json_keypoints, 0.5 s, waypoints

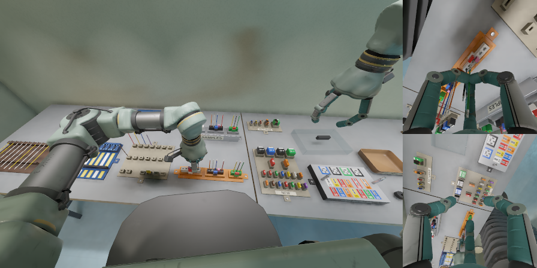R 395 -426 289, 0 0 -100, -93 36 0, 58, tips 0 -37 146, 32 19 147, -32 18 147. L 386 -8 84, -1 -3 -100, 52 85 -3, 0, tips 0 6 132, 7 -3 133, -6 -3 133. Base. Camera 104 -9 573, 67 -6 -74, -9 -100 0
{"right": {"points": [395.6, -425.9, 408.5, 431.6, -440.6, 288.5, 359.0, -412.1, 288.5], "thumb": [0.0, -37.1, 146.4], "index": [32.3, 18.9, 146.7], "middle": [-31.5, 18.4, 146.6]}, "left": {"points": [387.6, -4.6, 203.9, 391.7, 0.5, 83.6, 381.2, -16.6, 84.2], "thumb": [0.0, 6.0, 131.9], "index": [6.7, -3.5, 132.7], "middle": [-6.2, -2.6, 132.5]}, "base": [0.0, 0.0, 0.000]}

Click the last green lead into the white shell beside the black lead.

{"right": {"points": [395.5, -426.4, 408.3, 431.6, -441.0, 288.3, 358.9, -412.6, 288.4], "thumb": [0.0, -37.2, 146.3], "index": [32.1, 18.8, 146.7], "middle": [-31.4, 17.8, 146.1]}, "left": {"points": [387.5, -4.8, 180.0, 397.7, 10.2, 59.4, 375.1, -26.8, 60.7], "thumb": [0.0, -13.0, 114.9], "index": [-20.3, 10.5, 100.7], "middle": [21.8, 9.4, 101.5]}}
